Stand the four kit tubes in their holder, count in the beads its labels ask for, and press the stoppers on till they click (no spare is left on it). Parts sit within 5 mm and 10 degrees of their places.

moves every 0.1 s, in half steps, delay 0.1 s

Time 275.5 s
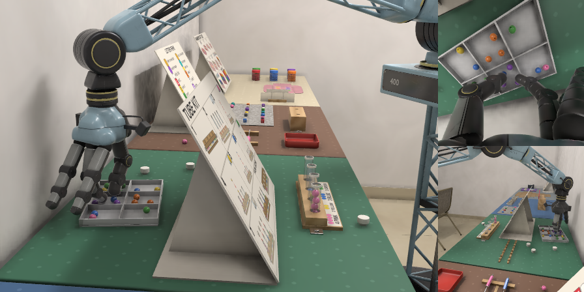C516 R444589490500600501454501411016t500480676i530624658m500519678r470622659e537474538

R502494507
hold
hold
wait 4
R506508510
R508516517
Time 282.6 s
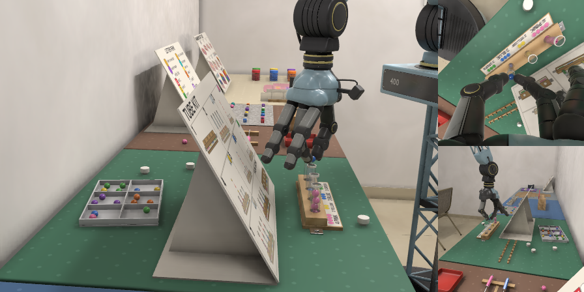C516 R549573502500600500427500432008t500484676i530615664m500515678r470614666e592404545

R500508500m500499500r500502499
R500506500t500499500m500501500r500501500
hold
Rt500499500m500501500r500499501
Rt500498500m500501500
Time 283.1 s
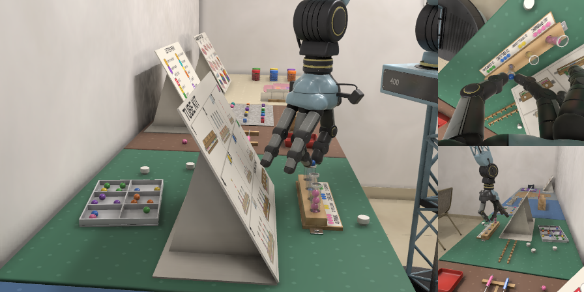C516 R550575502500600500427500432010t500483676i530615664m500516679r470615665e591405544

Rt500497500i500501500m500502500r500501499
Ri500505497r500506495
Ri500507495r500508493
Ri500506495r500508493
Rt500499500i500504496r500506495
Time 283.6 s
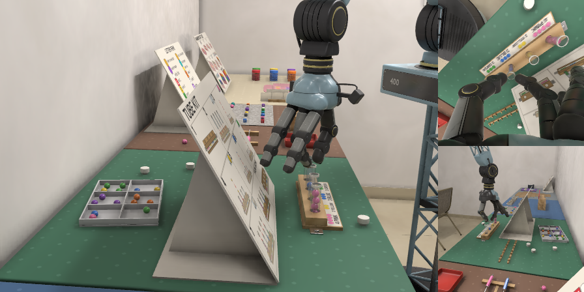C516 R550575502500600500427500432015t500480676i530620661m500518679r470618663e591405544

Ri500503497
Rr500502498
R500486500r500501499
R500468502
R494436500
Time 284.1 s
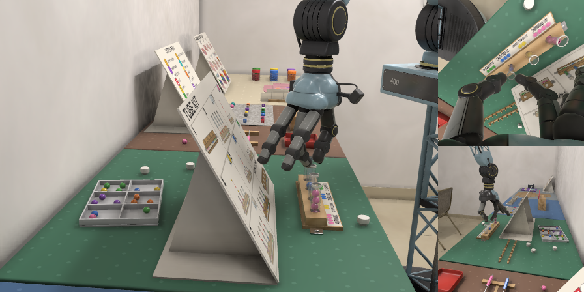C516 R550574502500600500427500432016t500479676i530624657m500519679r470624658e591405545

R488410499
R473392499500502500500
R459384500
R440386501
R425392501502502499500
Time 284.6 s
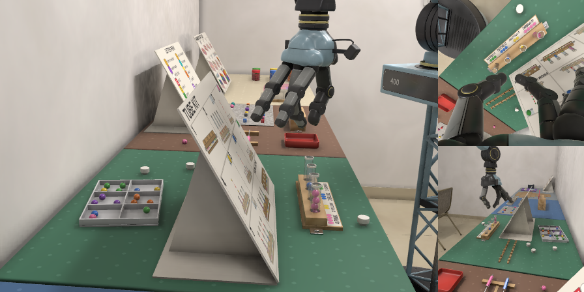C516 R544550503500600499426499432016t500479676i530624657m500519679r470625657e604396555

R411402502
R400412503500502498500
R389426507500504500500
R382438509500504500500
R375456511
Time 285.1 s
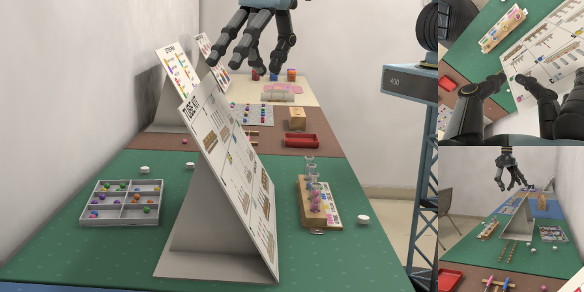C516 R521525504500600500425500434016t500479676i530624657m500519679r470625657e603396559

R371472512500502500500
R368498514500504500500
R369522512
R378552510e402570489
R389574507501502502500e404576490
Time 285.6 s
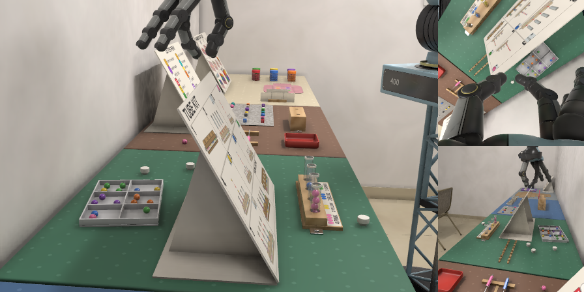C516 R488520507501600500424501435016t500479676i530624657m500519679r470625657e583407556

R408594505501504502500e413576486
R423608501500504502500e422576482
R438620499
R449626497499502504500
R462630496
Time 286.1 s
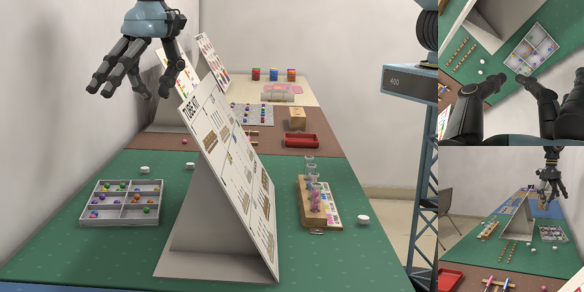C516 R465544508502600500422502437016t500479676i530624657m500519679r470625657e560428552

R470630496500502502500
R481626495500502502500
R487616495
R495590497
R498562500
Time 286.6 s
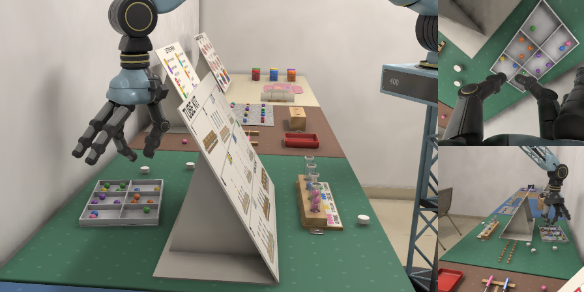C516 R458576507502600501421502438016t500479676i530624657m500519679r470625657e547447548

R500532502
R502512500
hold
hold
hold
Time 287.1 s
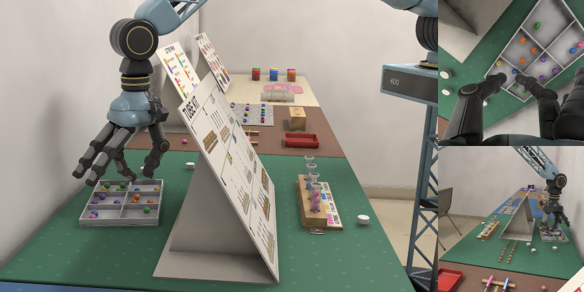C516 R457585507501600500421501438016t500479676i530624657m500519679r470625657e544451547

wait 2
R500514502
R500526502
R500528502
R500518500
R503508503
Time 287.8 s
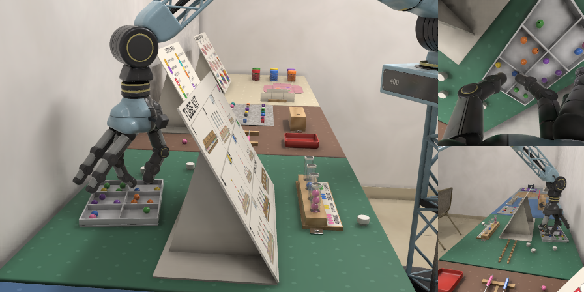C516 R457589507501600500421501438016t500479676i530624657m500519679r470625657e543454547

R507504506
R509500506
R509500506
R509500506
R509500506
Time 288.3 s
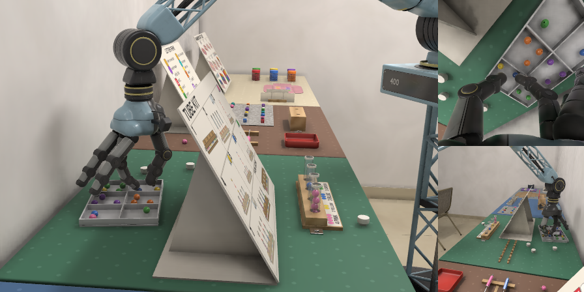C516 R459590508500600500421501438016t500479676i530624657m500518678r470625657e544453547

R507498506
R507498506
R509500506
R509500506
R507500506
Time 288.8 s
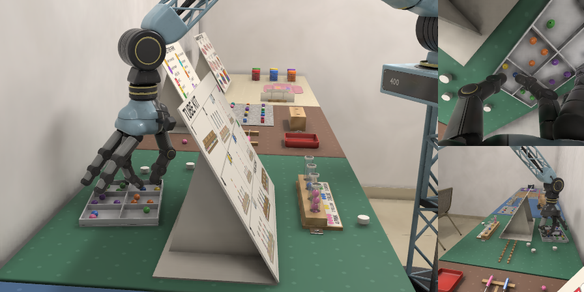C516 R461590510500600500421501438016t500479676i530624657m500518678r470625657e544451548

hold
R502498500
R497494497
R493492494
R491492494
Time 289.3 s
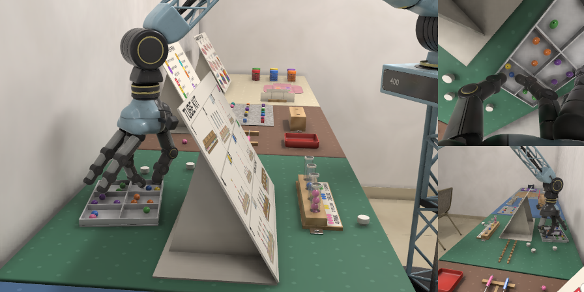C516 R461590510500600500421501438016t500479676i530624657m500518678r470625657e545450548

hold
R499498498
hold
hold
hold
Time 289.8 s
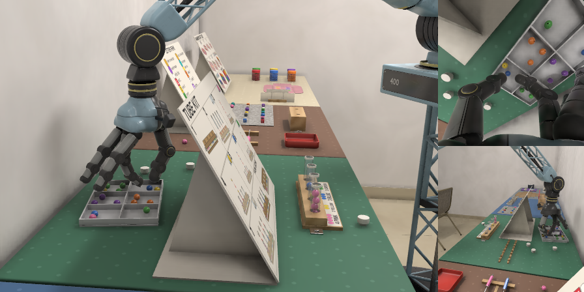C516 R460589509501600500421501438016t500479676i530624657m500518678r470625657e545450548

hold
hold
R505508503500492500500
R509514506500484500500
R505518505500486500500
R502516500t500502500m500498500
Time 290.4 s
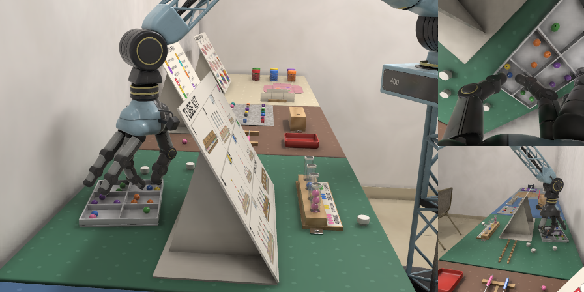C516 R461591510501600501426501433016t500479676i530624657m500518678r470625657e544451549

R500514498t500506500m500494500
R500508498
R500504500t500506500m500494500
Rt500501499m500498499
Rt500502499i500497503m500496498r500497503
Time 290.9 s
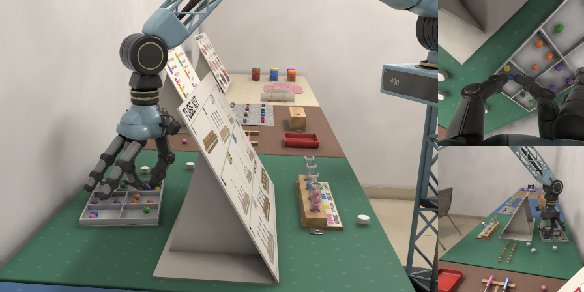C516 R461593510500600500427500432008t500484677i530624657m500515679r470625657e544452549

Rr500494505
Ri500495504
Ri500494505
Rr500497503
hold
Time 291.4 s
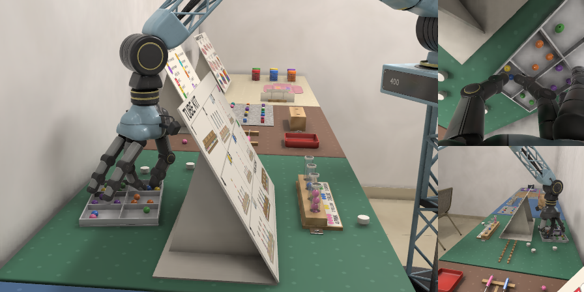C516 R461593510500600500427501432008t500484676i530618662m500515678r470619662e544452549

hold
Ri500498501r500501499
hold
hold
R502502500r500499500
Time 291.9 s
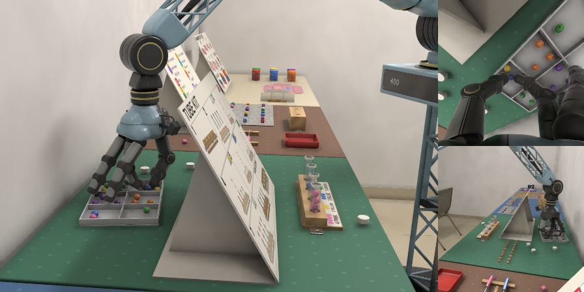C516 R461593510500600500427501432008t500484676i530615664m500515678r470618663e544452548

R502500500
R500498500r500497502
R500496500
R500494500
R500488500
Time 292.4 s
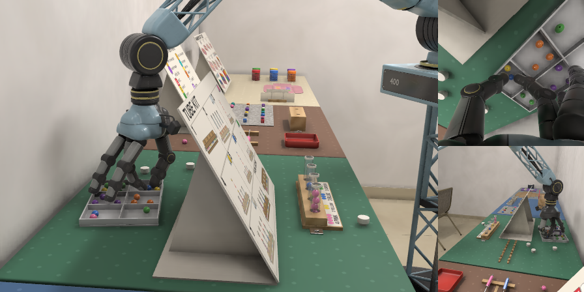C516 R461592510500600501427501432008t500484676i530615664m500515678r470615664e544452549

R500476500
R500454500
R500426500
R500400500
R500384498
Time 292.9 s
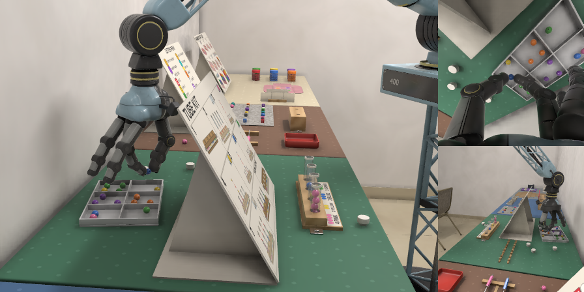C516 R461583510500600500427500432008t500484676i530615664m500515678r470615665e547446550

R503376497
R507374496
R517374498
R529376499
R543380501
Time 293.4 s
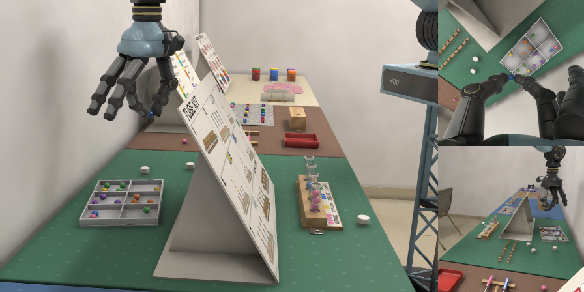C516 R464547509500600500427500432008t500484676i530615664m500515678r470615665e558430553

R562390501
R580404502
R598420504
R611440504
R621464504
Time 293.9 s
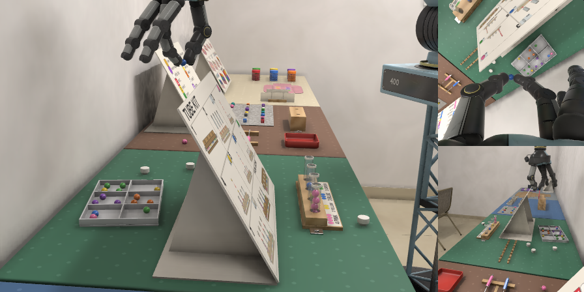C516 R484522510499600500427500432008t500484676i530615664m500515678r470615664e578410557

R628488502
R628510500
R624526499500500498500
R619544495
R614560492
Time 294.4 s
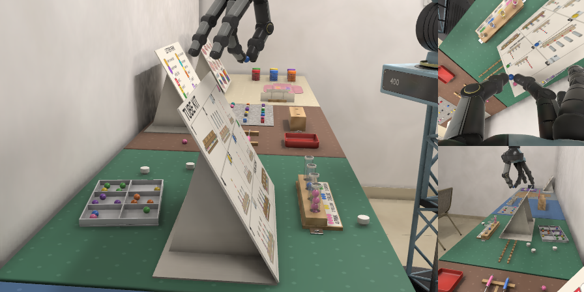C516 R517522510499600500427500432008t500484676i530615664m500515678r470615664e602396561

R604574488
R592586486
R581596483
R568604484
R554612483
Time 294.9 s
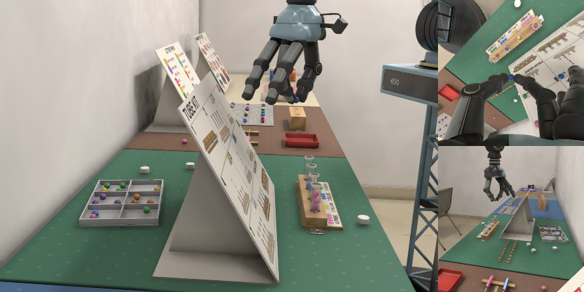C516 R542544506500600500427500432008t500484676i530615664m500515678r470615665e607394558

R539610485
R523596489e445534465
R514574493
R507552498
R502530499
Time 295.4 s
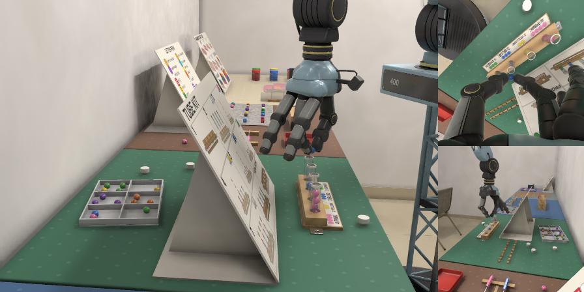C516 R549569503501600501427501432008t500484676i530615664m500515678r470615665e594402548

R500512500
hold
hold
R500500500
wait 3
R500504500
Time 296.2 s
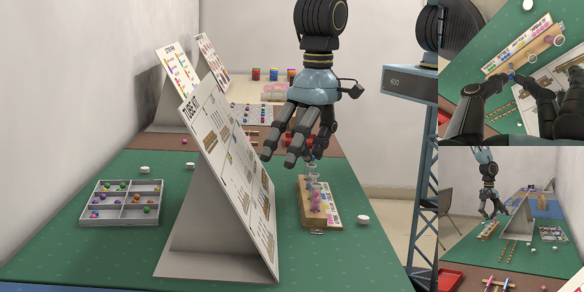C516 R549572502500600500427500432008t500484676i530615664m500515678r470615665e592404546

R501508502
R501510502
R500510500m500497499
R500510500t500501500m500499500
R500508500t500499500m500501500
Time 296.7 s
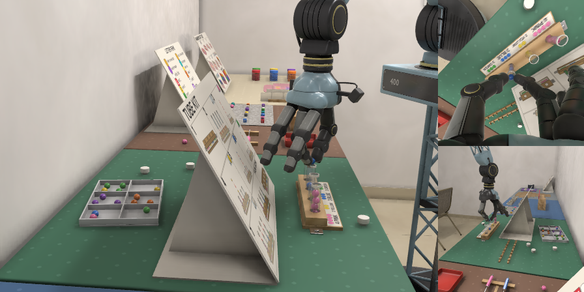C516 R550574503500600500427500432008t500484676i530615664m500515678r470615665e591405545

hold
Rt500499500m500501500
Rt500498500m500501500
Rt500496500i500504497m500503500r500504497
Ri500507495m500502500r500507495
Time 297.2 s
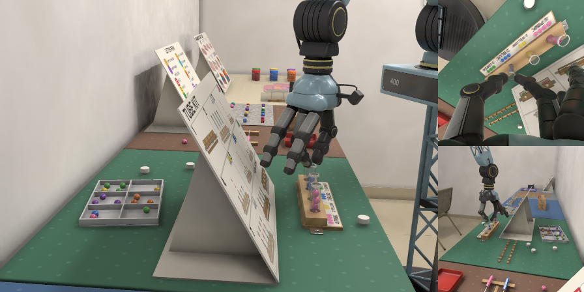C516 R550575503500600500427500432011t500482676i530615664m500517678r470615664e590406545

Ri500507494r500507494
Ri500505496r500505496
Ri500503497r500502498
R500496500i500503498r500505496
R500484500r500503497
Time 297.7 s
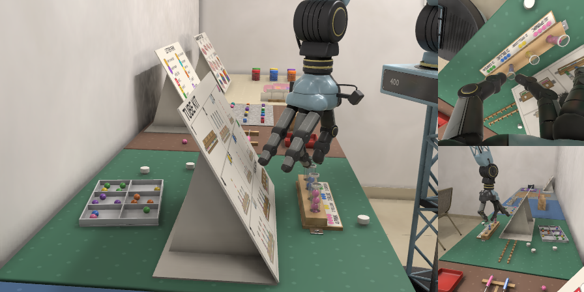C516 R550575503500600500427500432016t500479676i530623658m500518678r470622660e590406545

R500464500
R496436501
R489412501
R479392501500500500500
R469384500
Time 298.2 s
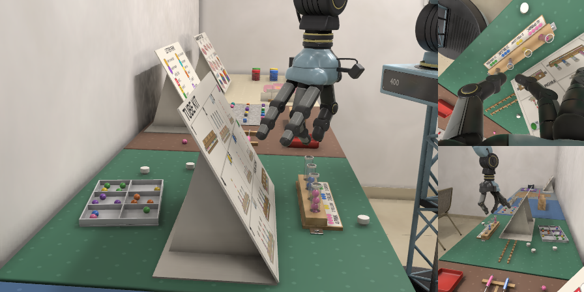C516 R548559503500600500427500432016t500479676i530625657m500518678r470624657e598400551

R454384501500502500500
R438390499500504498500
R423400501500504498500
R411412502500504498500
R398426503500506498500
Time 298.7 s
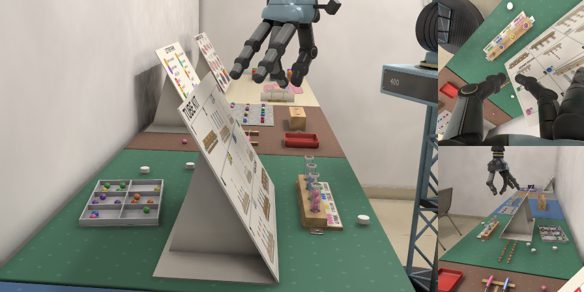C516 R533530503500600499425499434016t500479676i530625657m500518678r470625657e609394559

R386440502502506499500
R378458502502506500500
R376474501500506500500
R372494500500506500500
R371514496500506500500
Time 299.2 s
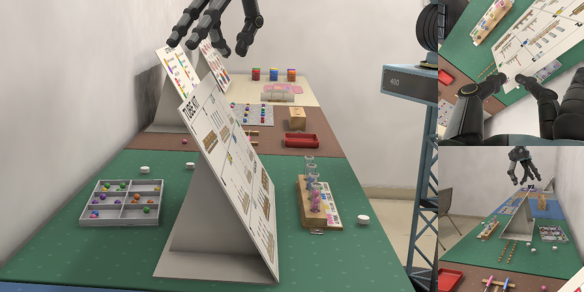C516 R503518503501600500422501438016t500479676i530625657m500518678r470625657e595400558

R377536489500506502500
R386554485500506502500
R398572480501506502500
R410588473501506502500
R426602465
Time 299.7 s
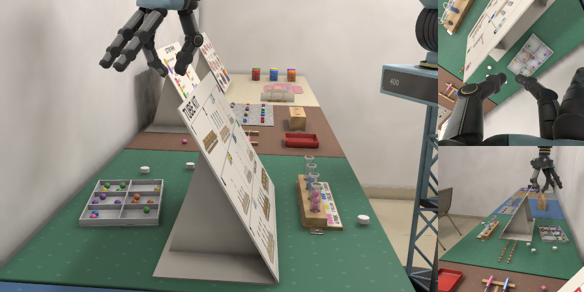C516 R473530500502600501418502442016t500479676i530625657m500518678r470625657e570418551

R442610462499504504500
R458616456499504504500
R471618451500504502500
R484620448
R494618449500502502500
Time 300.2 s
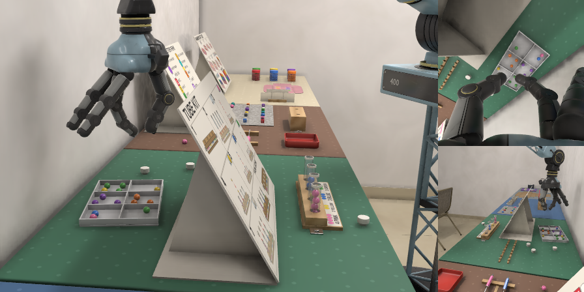C516 R461559489502600501416502445016t500479676i530625657m500518678r470625657e554440541

R502610453
R506596460
R507574473
R506550485
R504524493
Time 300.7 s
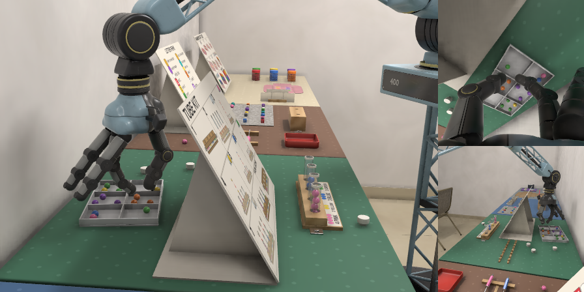C516 R461583479502600501416502446016t500479676i530625657m500518678r470625657e547457531

hold
hold
hold
hold
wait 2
R500512498
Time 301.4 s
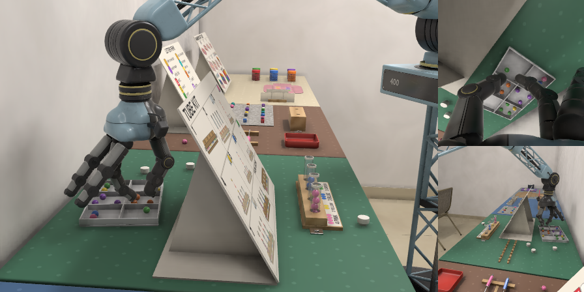C516 R461585478501600501416501446016t500479676i530625657m500518678r470625657e547458530

R501524496
R503528497
R500518498e493510504
R498510500
R492504498
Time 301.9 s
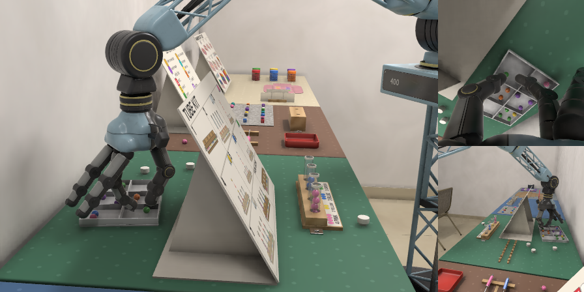C516 R462589478501600501416501446016t500479676i530625657m500518678r470625657e546461530

R493500494
R493498494
R493500496
R493500496
R493500496
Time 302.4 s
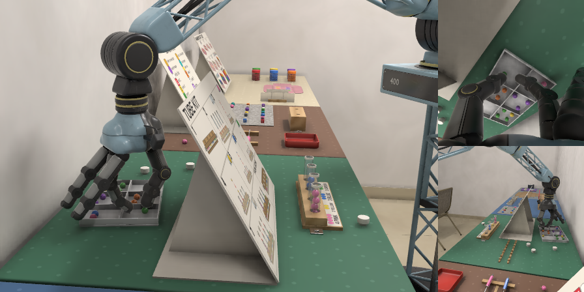C516 R460590477501600501416501446016t500479676i530625657m500518678r470625657e545464530

R493500496
R495502497
R497500497
R500498500t500501500
R503496503t500501499
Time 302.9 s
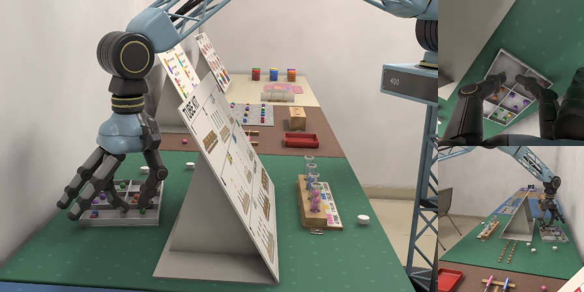C516 R458590476501600501416501446016t500479676i530625657m500518678r470625657e544465529

R507492506
R509490506
hold
hold
hold
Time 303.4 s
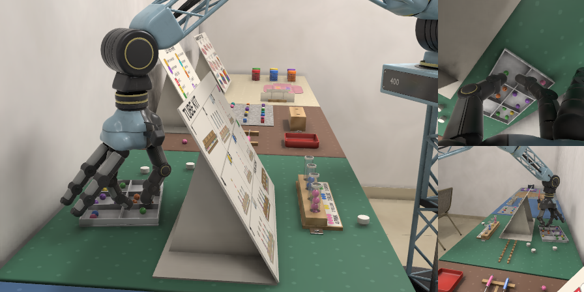C516 R460589477501600501416501446015t500480675i530625657m500518678r470625657e545463530

hold
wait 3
R509508504
R516516510
R514518510
R505516503t500500501m500498500
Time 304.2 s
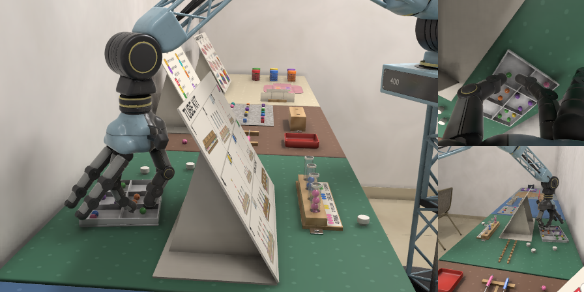C516 R462591478501600501416501446015t500480675i530625657m500518678r470625657e545462530

R502514500t500504501m500494500
R500510500
Rt500505500m500494500
R501506502t500506500m500493500
Rt500502499i500499501m500496498r500499501
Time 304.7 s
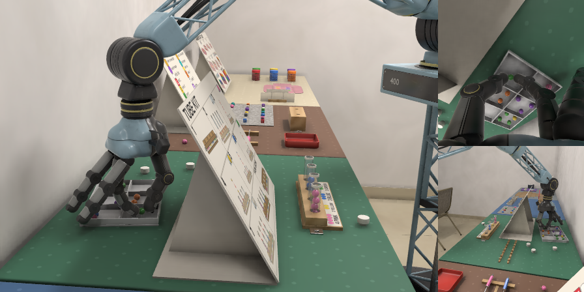C516 R462593478501600500416501446008t500483676i530625657m500515679r470625657e545463530

Rt500502499i500497502m500496498r500496504
Ri500496503r500494505
Ri500497503
Ri500495504
Ri500495504r500497502
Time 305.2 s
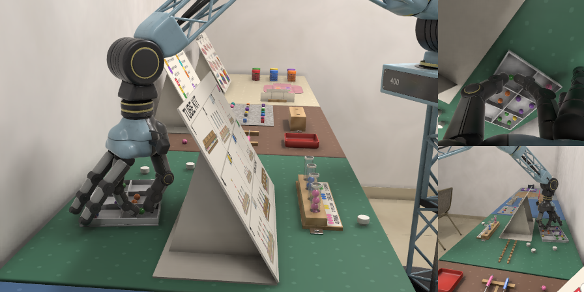C516 R462593478501600500416501446008t500484676i530621660m500515678r470619662e545462530

hold
hold
hold
hold
R501504502
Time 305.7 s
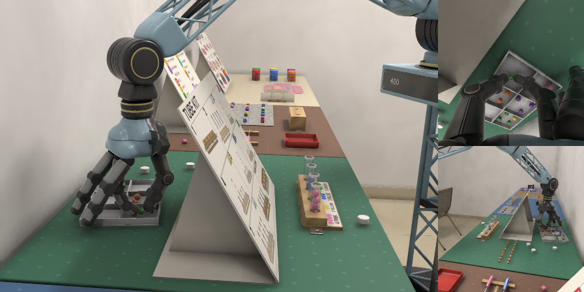C516 R462593478501600500416501446008t500484676i530617663m500515678r470616663e545462530

R501502502
R502500500
R502498500
R502496500
R500492502
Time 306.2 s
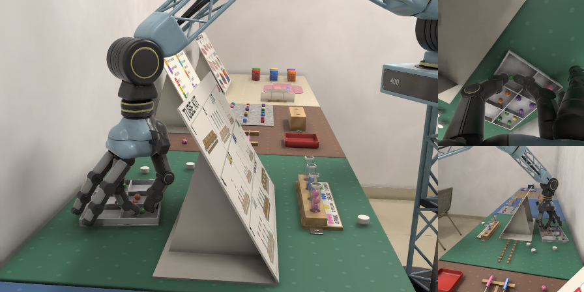C516 R462593478501600500416501446008t500484676i530617663m500515678r470616663e545462530

R500478502
R500462502
R496434507
R492410516
R491388529
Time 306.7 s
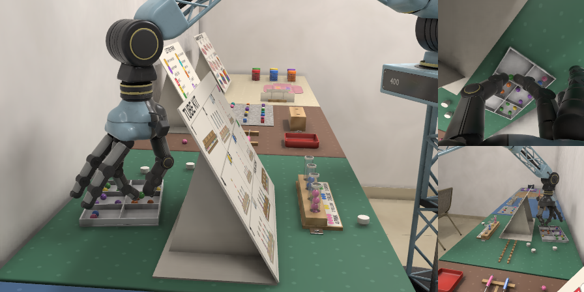C516 R461582479501600500416501446008t500483676i530617664m500515678r470616663e547457531

R493380537
R497378545
R506382549
R517386556
R526390560
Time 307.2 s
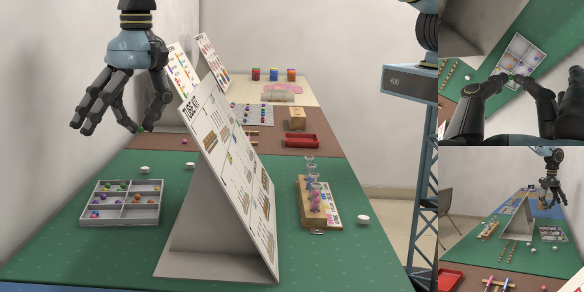C516 R461551490500600500416500446008t500483676i530617664m500515678r470616663e554439540

R542396562500498498500
R558404564500494498500
R574416564500492498500
R586430566500492498500
R600448561500490498500
